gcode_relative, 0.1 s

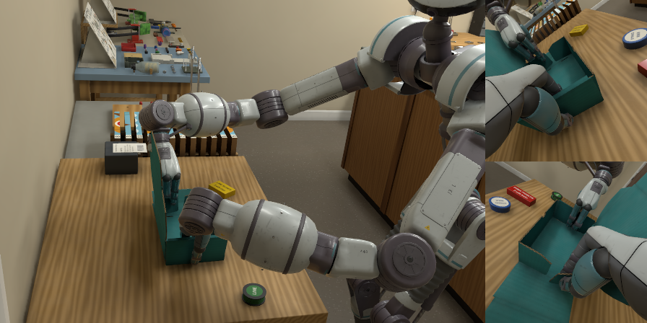R 782 -114 858, -8 -1 -100, 0 100 -1, 0, tips 19 44 152, 25 64 155, 9 56 78. L 749 124 824, 1 -5 -100, -4 100 -6, 3, tips 22 -46 152, 29 -70 154, 5 -71 153. Base. Camera 950 1169 1610, -25 -87 -43, -97 24 9

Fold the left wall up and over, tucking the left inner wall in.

T1 G91 G1 X0.5 Y0.0 Z0.4 A0.0 B0.0 C0.0 S5.8
T1 M100 (thumb) 0.6 -4.7 0.2
T1 M100 (index) -0.6 3.8 -1.8
T1 M100 (middle) 0.0 -1.0 4.0
T2 G91 G1 X0.3 Y-0.1 Z1.5 A-1.0 B-0.2 C0.1 S0.0
